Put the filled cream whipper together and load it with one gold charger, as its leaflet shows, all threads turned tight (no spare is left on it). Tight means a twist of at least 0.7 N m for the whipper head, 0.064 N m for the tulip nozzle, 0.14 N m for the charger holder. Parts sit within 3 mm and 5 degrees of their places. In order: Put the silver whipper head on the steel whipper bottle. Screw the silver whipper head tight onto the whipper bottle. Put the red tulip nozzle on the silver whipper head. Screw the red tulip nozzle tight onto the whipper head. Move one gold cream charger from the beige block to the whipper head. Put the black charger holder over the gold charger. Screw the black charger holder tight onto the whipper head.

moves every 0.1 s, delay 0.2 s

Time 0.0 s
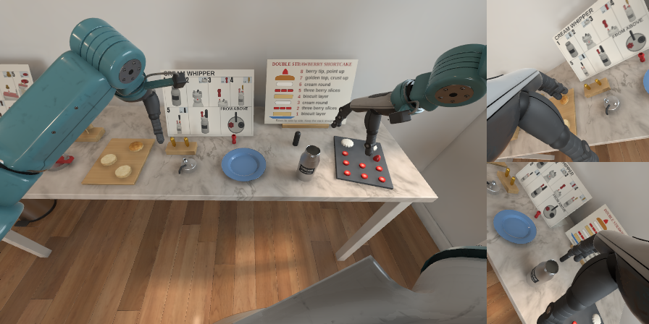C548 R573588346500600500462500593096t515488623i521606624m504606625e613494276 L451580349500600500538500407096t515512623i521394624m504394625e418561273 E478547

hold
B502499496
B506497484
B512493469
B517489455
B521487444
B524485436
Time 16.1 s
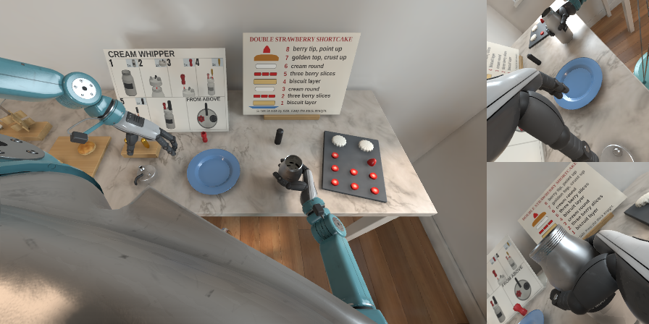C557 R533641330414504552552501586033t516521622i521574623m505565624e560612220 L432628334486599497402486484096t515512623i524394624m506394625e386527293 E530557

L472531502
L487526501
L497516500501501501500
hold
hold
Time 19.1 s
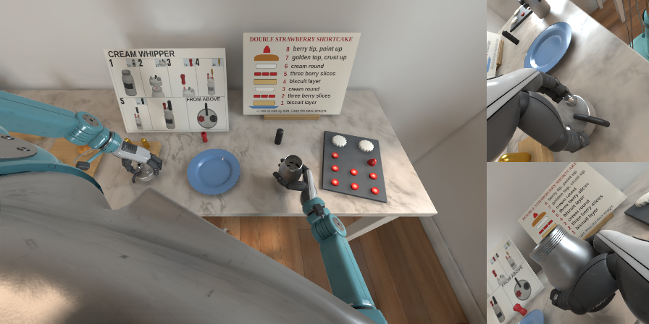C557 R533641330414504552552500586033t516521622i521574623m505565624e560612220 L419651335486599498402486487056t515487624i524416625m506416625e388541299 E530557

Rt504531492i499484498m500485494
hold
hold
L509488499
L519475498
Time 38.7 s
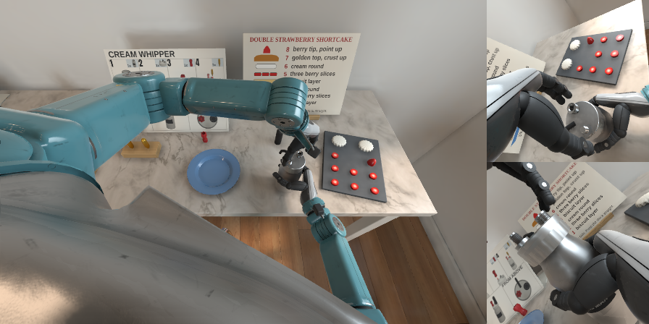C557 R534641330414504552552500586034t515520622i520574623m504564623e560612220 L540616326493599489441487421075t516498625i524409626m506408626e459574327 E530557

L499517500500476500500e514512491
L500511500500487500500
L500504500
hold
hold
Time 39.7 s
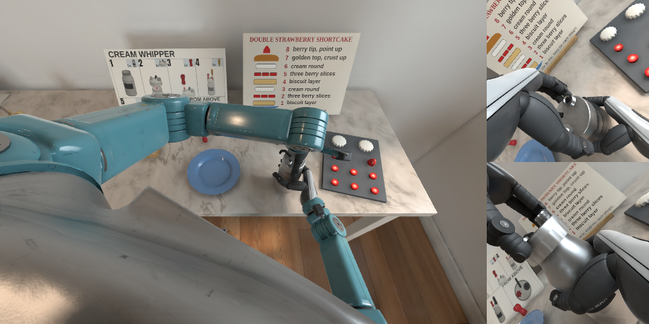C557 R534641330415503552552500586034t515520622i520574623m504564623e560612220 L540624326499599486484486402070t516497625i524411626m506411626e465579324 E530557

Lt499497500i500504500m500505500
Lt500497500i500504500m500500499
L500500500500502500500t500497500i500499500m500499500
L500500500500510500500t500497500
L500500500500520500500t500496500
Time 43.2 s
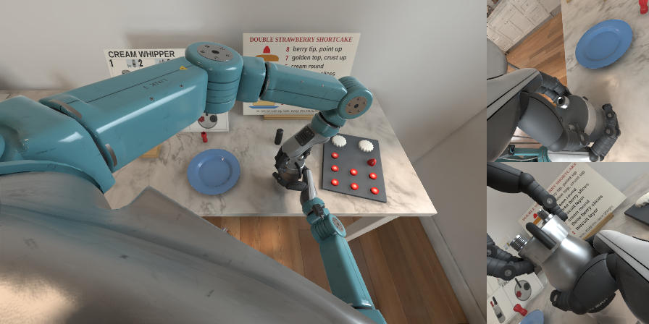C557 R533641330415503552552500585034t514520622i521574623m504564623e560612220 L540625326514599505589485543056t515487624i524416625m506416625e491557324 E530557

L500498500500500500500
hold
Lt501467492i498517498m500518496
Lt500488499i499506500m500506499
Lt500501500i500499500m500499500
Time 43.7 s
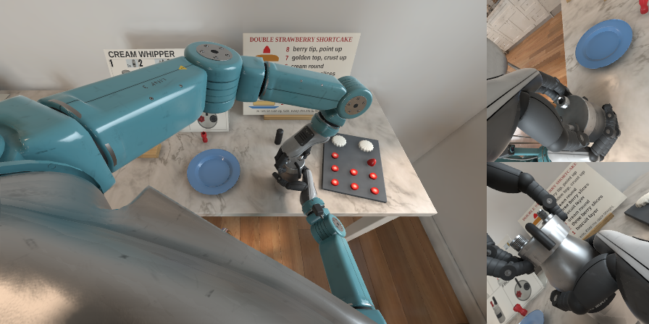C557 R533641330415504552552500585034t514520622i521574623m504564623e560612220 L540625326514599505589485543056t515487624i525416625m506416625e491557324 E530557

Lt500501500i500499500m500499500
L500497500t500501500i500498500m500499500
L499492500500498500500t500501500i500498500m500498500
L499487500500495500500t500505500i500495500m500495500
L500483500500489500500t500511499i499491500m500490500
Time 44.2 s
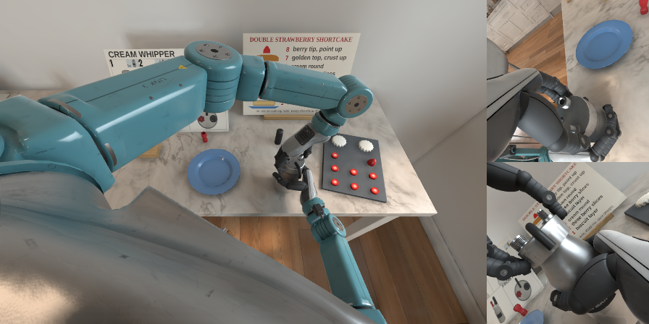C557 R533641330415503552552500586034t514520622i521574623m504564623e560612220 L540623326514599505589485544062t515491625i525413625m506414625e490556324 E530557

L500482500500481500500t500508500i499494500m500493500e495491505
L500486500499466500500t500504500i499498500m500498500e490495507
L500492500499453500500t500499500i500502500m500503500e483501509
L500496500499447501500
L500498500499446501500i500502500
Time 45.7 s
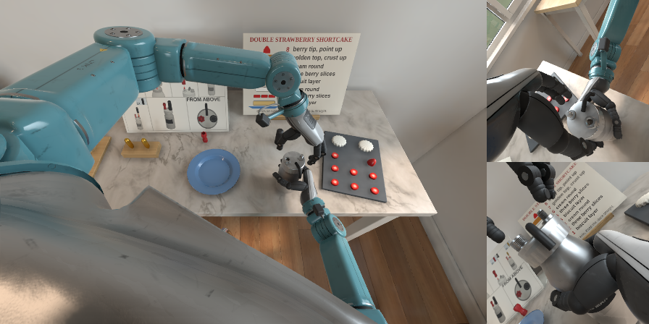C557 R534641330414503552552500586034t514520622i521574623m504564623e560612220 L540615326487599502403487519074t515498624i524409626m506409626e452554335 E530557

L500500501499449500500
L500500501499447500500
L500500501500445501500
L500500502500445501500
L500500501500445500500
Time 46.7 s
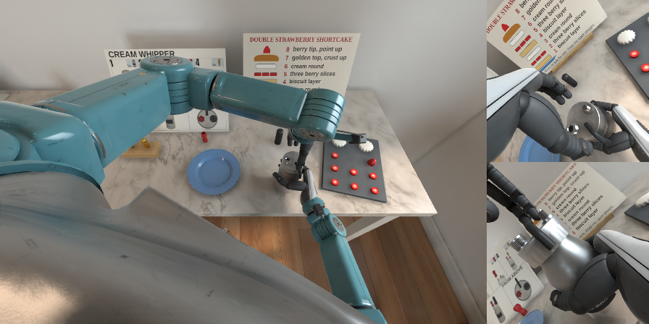C557 R534641330415504552552500586034t515520622i520574623m504564623e560612220 L540616326504599485520484403074t515498624i524409626m506409626e473563330 E530557

L499518500500489500500e509498497
L500517500
L500512500
L500506500
hold
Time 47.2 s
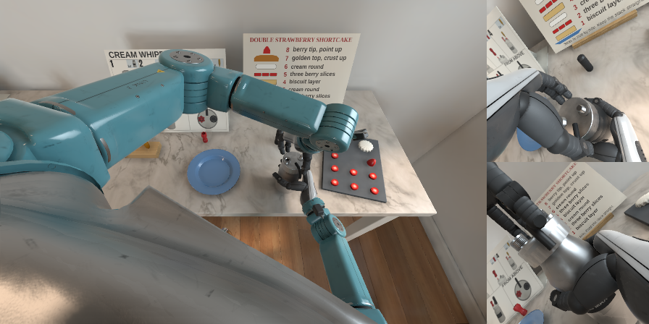C557 R533642330415504552552500586034t515520622i520574624m504564623e560612220 L540623326508599487543485411076t516499624i524409626m506409626e478562328 E530557

L499501500t499498501
Lt499497501
L499502500t499493500i500504500m500505500
L499504500t499496500
Lt499496500i500504500m500505500
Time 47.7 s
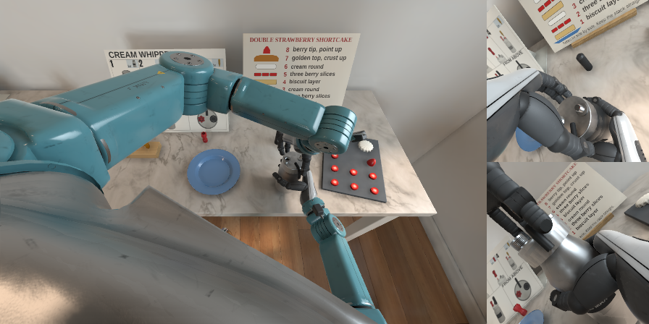C557 R533642330415504552552500585034t515520622i520574624m504564623e560612220 L540624326508599486542484411074t516498625i524410626m506410626e478562328 E530557

L500502501t499495500i500504500m500505500
Li500505500m500505500
L500500500m500505500
Lt499495500i500499500m501500500
Li500499500
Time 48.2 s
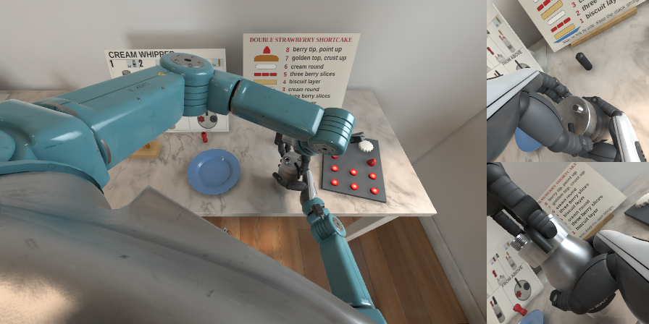C557 R533642330415504552552500585034t515520622i520574624m504564623e560612220 L540625326507599487543485411063t517493624i524415626m506416626e478563328 E530557

L500500500500509499500t498495500
L500501500500522499500t498495500
L500501501500536500500t499500500
L500501501501547500500t500483499i499508500m500509499e475485512
L500502501501554499500t501467494i499517499m499517496
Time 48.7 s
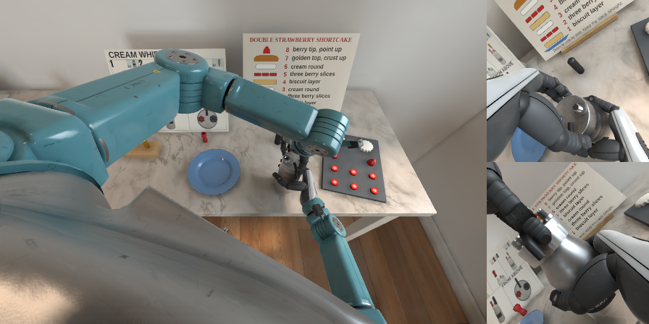C557 R534642330415504552552500585034t515520622i520574624m504564623e560612220 L540625326504599485514485402062t516491625i524414625m507415626e473561330 E530557

L500501500500556499500t502456488i498522497m499522494e467484510
L500501500500556499500
L500501499501556499500t502457487i498524496m500523494e474483506
L500501499501554499500
L500501500500549500500e494479503
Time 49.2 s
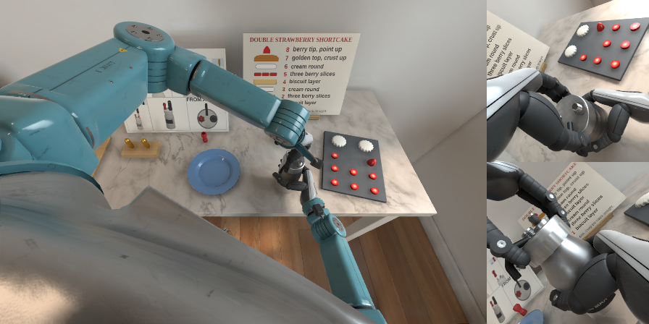C557 R534642330415504552552500585034t515520622i520574624m504564623e560613220 L540625326491599491424487437057t517487625i524415626m506416625e458552335 E530557

L499501500499545500500
L499501500500541500500
L500501500500538500500
L500501500500537500500
L500501500500538500500e504520498
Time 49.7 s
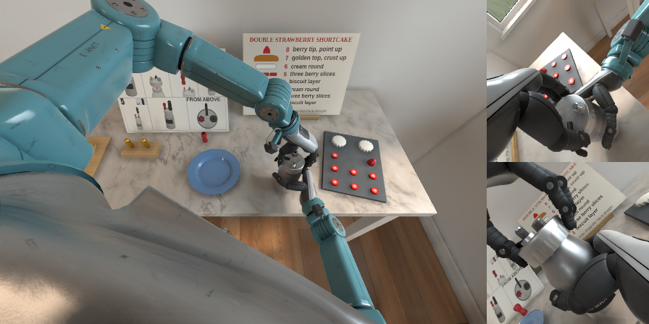C557 R533642330415504552552500585034t515520622i520574624m504564623e560613220 L540625326488599501402488512057t516487625i524416625m506416625e458544336 E530557

L500501500501541500500e505533495
L499501500501541500500
L499501500500537500500
L499501499500529500500
L499501500501516500500
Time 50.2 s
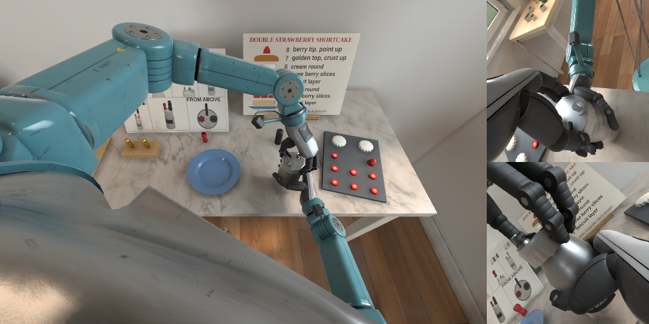C557 R533642330415503552552500585034t515520622i520574624m504564623e560612220 L540625326492599509433488573057t516488624i524416625m506416625e463555334 E530557

hold
L499500500500501500500
hold
hold
L500501500500510500500
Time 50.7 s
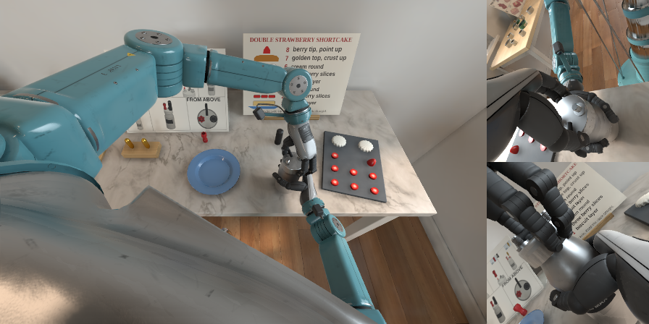C557 R533642330415504552552500585034t515520622i520574624m504564623e560612220 L540625326494599510444488582057t516488624i524416625m506417625e465556333 E530557

L500501500501520500500
L500502500501524500500
L499502500500525500500
L499502501500525500500
Rt501533491i500483497 L499502501500525500500
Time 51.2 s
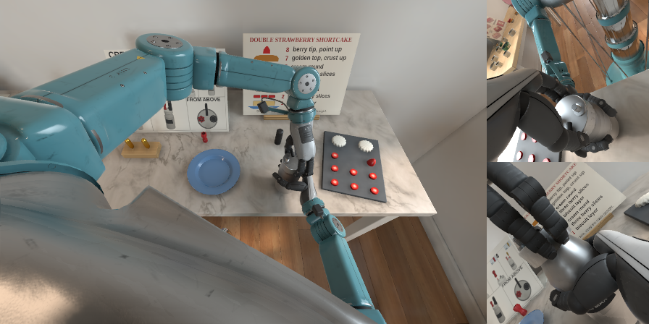C557 R533642330415503552552500585034t515520622i520574624m504564623e560612220 L540626326498599512473488596057t515488624i524416625m506417625e471557332 E530557

L499503500501525500500e519498495
L499503500501525500500
L498503501500525501500
L498503501500525501500
L498503501501526501500
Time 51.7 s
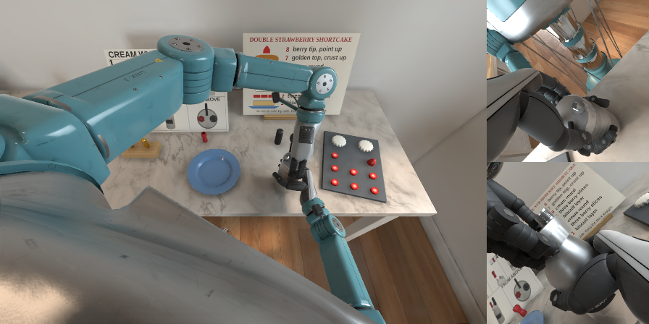C557 R533642330415503553553501585034t515520622i521573623m504564623e559613220 L541625326505599512517488598056t521488624i523416625m505418625e481557329 E530557

L497503501501525501500t494457487
L497503501501517501500
Lt489458487
hold
Lt487457487
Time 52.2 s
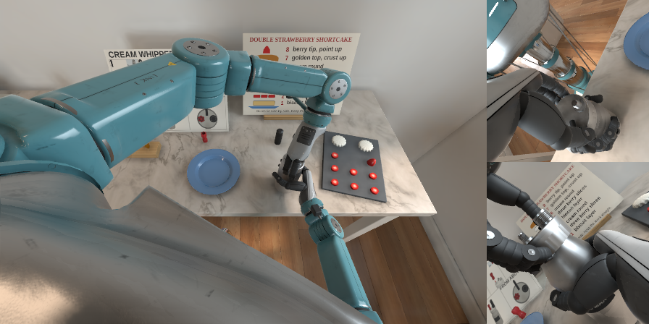C557 R533642330416503554554501584034t515520622i521574623m504564623e558613219 L541625326509599510544487589055t526487624i522416625m503419625e485556327 E530557

Lt495467492i500518498m502516496
Lt496489499i500506500m501505499
L498502501t500501500i500499500m500499500
L498502501t499501500i500499500
Lt499502500i500498500m501498500
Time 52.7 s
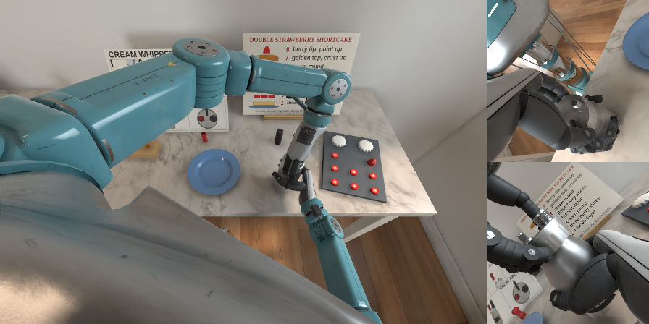C557 R533642330416503554554501584034t515520622i521574623m504564623e558613219 L541625326508599510545487588057t527489624i522415625m502418625e486556327 E530557

Lt499502500i500497500m500498500
Lt497506500i500494500m501495500
Lt492513500i501489500m502489500
L500498500t489518499i501489500m503487500
L500490500t487516499i501492500m502492500e500492502
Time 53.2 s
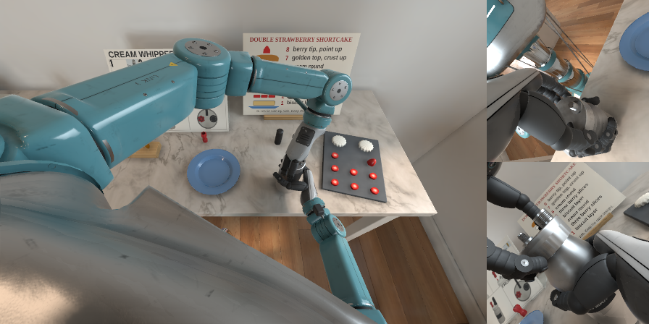C557 R534642330415503552552501585033t515521622i521573623m504564623e560612220 L540626326508599511547487587070t525495624i522408626m504411625e486556327 E530557

L501480500t486512498i501498500m502498500e499486504
L502474500t487506498i501502500
L500475500t498497500i501503500
L500484501t504493501
hold
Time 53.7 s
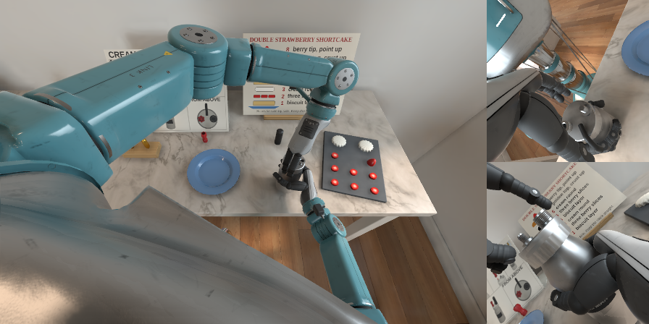C557 R534642330414503552552501586033t514521622i521573623m504564623e560612220 L540616326508599511547487587092t510510623i524403626m506404625e485551328 E530557

L500500500t503496501
hold
L498500501500499500500t501496500i500502500m500502500
L489498508500493500500t501490500i500508500m500508500
L477495516500486500500t501488500i500511500m500512500
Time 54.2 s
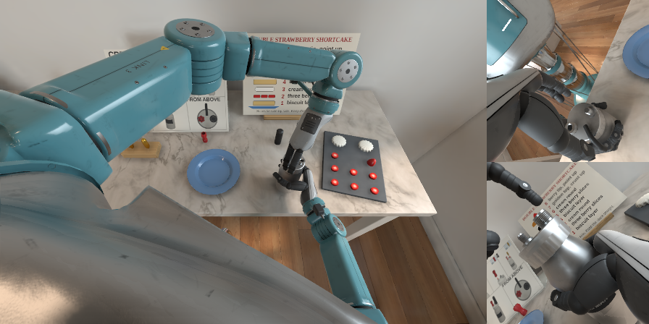C557 R534642330414504552552500586033t514521622i521573623m504564623e560612220 L540615326508599511547487587083t515502624i524404626m506404625e484550329 E530557

L465493524501479500500t500490501i500505501m500505500e456493516
Rt503532492i500484498m500487495 L456492529502473500500t500499500i500501500e444492515
L452494531501470500500t499500500m500501500e441494511
L451496532501470500500t501485499i499508500m500509499e444495506
L451498533501469501500t500499500i500500499m500502500e447496501
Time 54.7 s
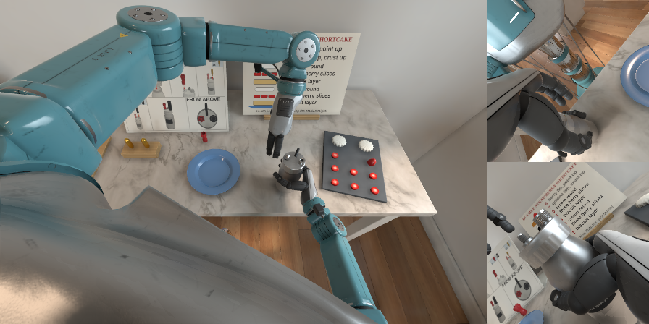C557 R534641330414504552552500586034t514520622i521574623m504564623e560612220 L521611339503599515508485598065t515492625i524412626m506412625e460547335 E530557

L451499534501469501500t500497500i500501500m500502500e448497496
L451500533502469501500t499507500i500499500m500498501e452497493
L451501533502470501500m500499500e457498491
L453507533501471501500e463500489
L454515532501471501500t500501500e470504490
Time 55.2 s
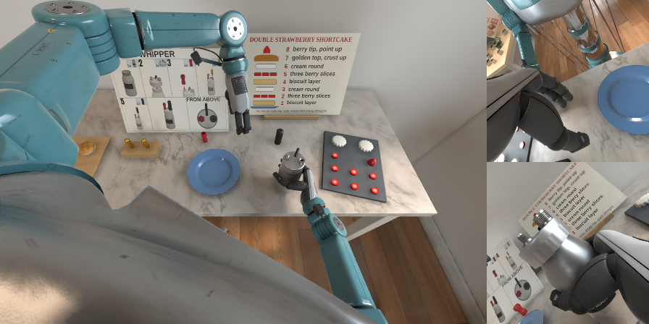C557 R534642330414504552552500586034t515520622i521574623m504564623e560612220 L494611357492598516453482586059t515489625i524415626m506416626e433546333 E530557

L458526530501473501500e479508492
L462535527501476501500e488512494
L466538524501479502500e495514496
L470537521501482501500e499515497
L481533513501488501500e503514499
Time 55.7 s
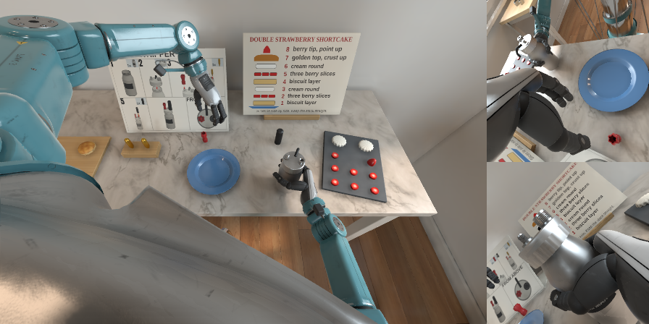C557 R534642330414504552552500586034t515520622i521574623m504564623e560612220 L472625372483598511419480554060t515491625i523415626m506415625e423550329 E530557

L492527506
L498516501500499500500
hold
hold
hold
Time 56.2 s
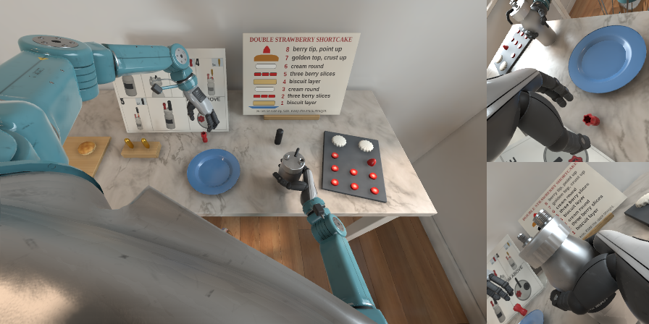C557 R534641330414504552552500586034t515520622i521574623m504564623e560612220 L466637375481598509413479545060t515491625i523415626m506415625e425556329 E530557

L501506500t500498500i500502500m500503500
L501513500t500496500i500504500m500505500
L500519499m500505500
L500523499501500500500t500496500i500504500m500505500
L500524499t500496500i500505500m500505500
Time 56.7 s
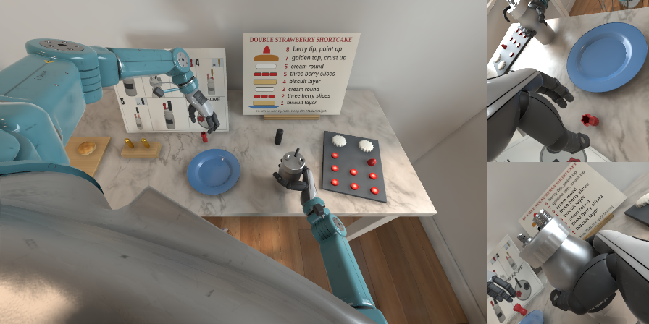C557 R534641330414504552552500586034t515520622i521574623m504564623e560612220 L466641375481598509413479545054t515488625i523418626m506420625e427558329 E530557

L500522500t500496500i500505500m500505500
L500518501t500496500i500505500m500505500
L500513500t500496500i500506500m500505500
L500506500t500496500i500506500m500505500
Lt500495500i500506500m500505500
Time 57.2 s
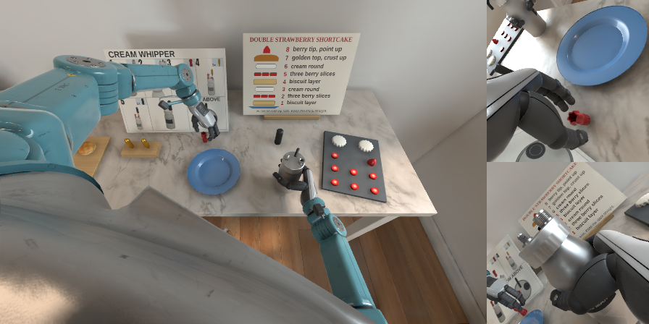C557 R534641330414504552552500586034t515520622i521574623m504564623e560612220 L467652375481598510413479545041t515482625i523426626m506427625e432565328 E530557

Lt500495500i500506500m500505500
Lt500495500i500506500m500505500
Lt500495500i500507500m500505500
Lt500494500i500507500m500505500
Lt500494500i500507500m500505500
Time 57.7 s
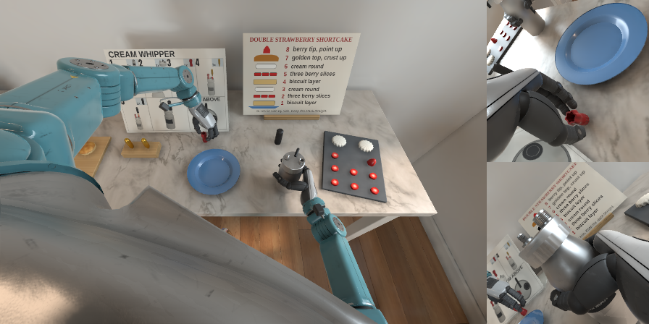C557 R534641330414504552552500586034t515520622i521574623m504564623e560612220 L466652375481598510413479545025t515475625i523435626m506435625e432565329 E530557

Lt500494500i500507500m500505500
Lt500499500m500505500
Li500502499m500505500
Lm500506500
Lt501493498i500505498m500501499
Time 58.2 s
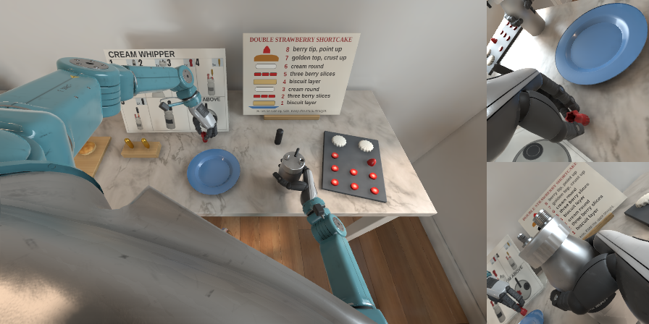C557 R534641330414504552552500586034t515520622i521574623m504564623e560612220 L466652375481598510413479545016t515473625i524442626m506442626e432565329 E530557

L500501500t501486497i499508498m500502498
L500502500t501483496i498509498m500504497
Lt501485496
Li498509497m499506497
Lt502484495
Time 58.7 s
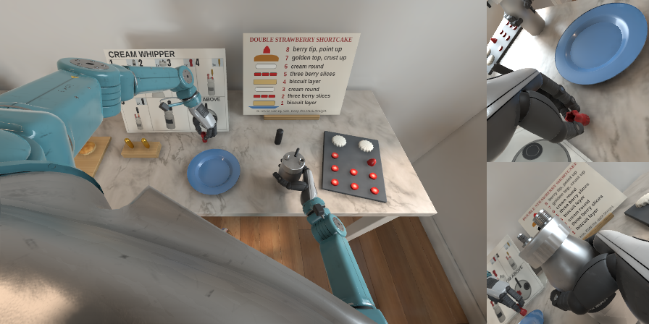C557 R534641330414504552552500586034t515520622i521574623m504564623e560612220 L466652375481598510413479545013t515471625i524443626m507443625e432565329 E530557

Lt502482495i498510496m499507497
L501494500
L502480499500498500500i497510496
L510471494500489500500e478476500
L524470485500474500500
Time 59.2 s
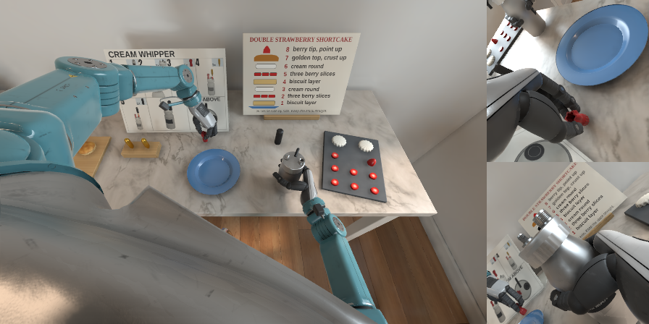C557 R534641330414504552552500586034t515520622i521574623m504564623e560612220 L467649375481598510413479544012t514470625i525443626m506443625e430563328 E530557

L533473478499465500500
L533477477499465499500
L532479479499467499500
L531480480499468499500
L530481480499468499500
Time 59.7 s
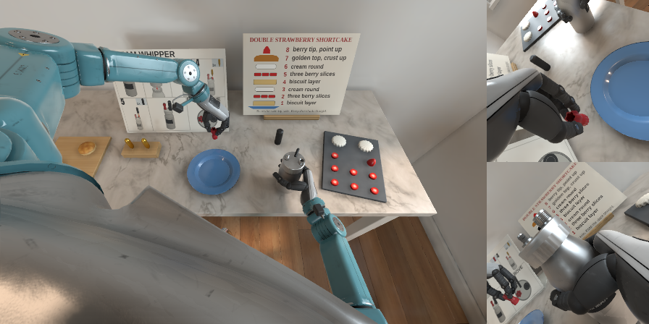C557 R534642330414504552552500586034t515520622i521574624m504564623e560612220 L482635365479598499403479491012t514470625i524443626m506443625e419551327 E530557

Rt504532492i499483497m501487495 L529481480499468499500
L530481480499467500500
L532479479499464500500
L534477478500462499500
L538475475500458499500
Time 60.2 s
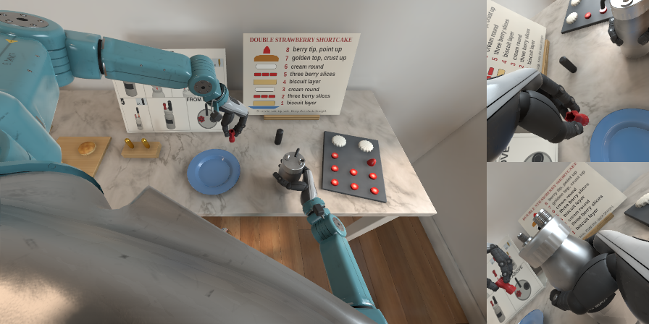C557 R534642330414504552552500586033t516520622i521574623m504564623e560612220 L499624353484598486425478437012t514470625i524443626m506443625e422547329 E530557

L542473472499454499500e549498516
L545471470500452499500e563497515
L544470470500451499500e571497510
L542472470500452499500e573497503
L539476471499455500500e573489496
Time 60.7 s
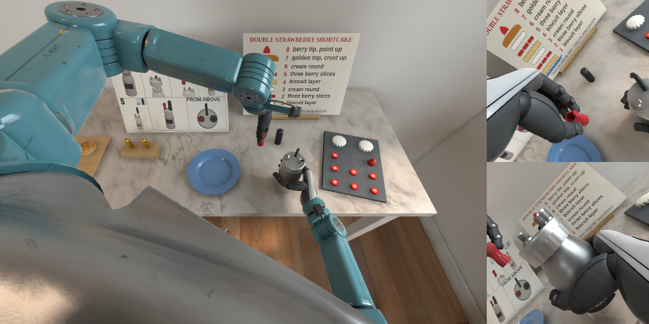C557 R534642330414504552552500586033t516520622i521574623m504564623e560612220 L522609338501598479496479402012t514470625i524443626m506443625e448546336 E530557

L528492479500468500500e553487494
L514510490500484500500e528497495
L504514498500494500500
L500508500t503486496i498509497m500505498
Lm500504498
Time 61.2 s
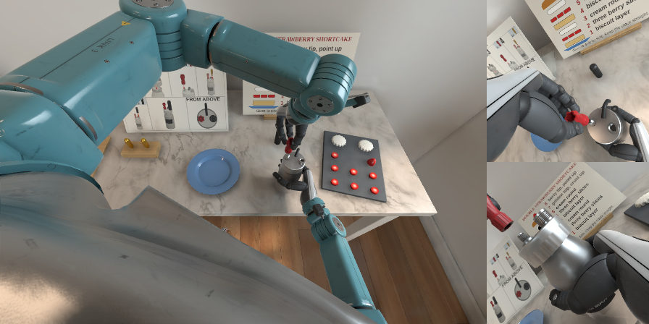C557 R534641330414503552552500586033t516520622i521574623m504564623e560612220 L535607329511598482542479412012t514470625i524443626m506443625e471543334 E530557

L500500500
hold
Rt502532492
hold
L500502501499500500500
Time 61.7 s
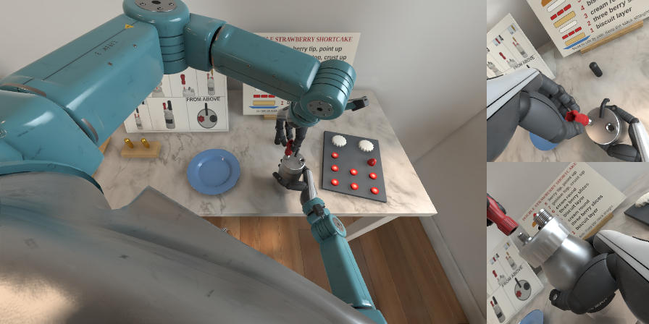C557 R534641330415503552552500586033t516520622i521573623m504564623e560612220 L535607329511598482542479412013t515470625i524443626m506443625e471544334 E530557

L500504502
L500506501
L500508500
L500510500
L500508500
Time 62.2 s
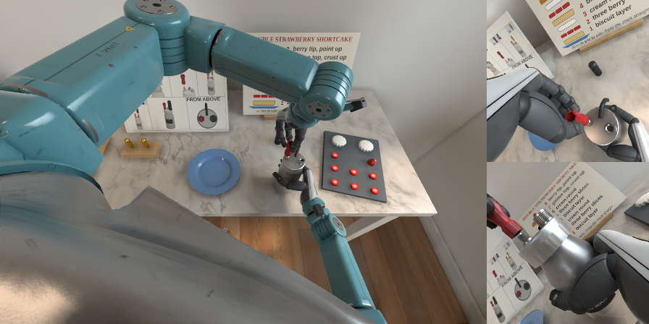C557 R533641330415503552552500586033t516520622i521573623m504564623e560612220 L535609329511598482542479412013t515470625i524443626m506443625e471545334 E530557

L500504500
Lt502486496i498510497
Lt502484496m500505498
Lt502482495i498511496m500506498
L500502500500505500500m500506497
